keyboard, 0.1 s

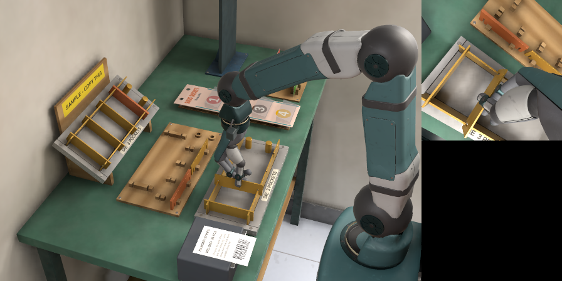R 81 866 934, 57 77 -30, -68 64 35, 0, tips 37 59 114, 21 48 122, 5 40 110. Camera 926, 0 63 78, 100 0 0

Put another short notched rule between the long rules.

> f4
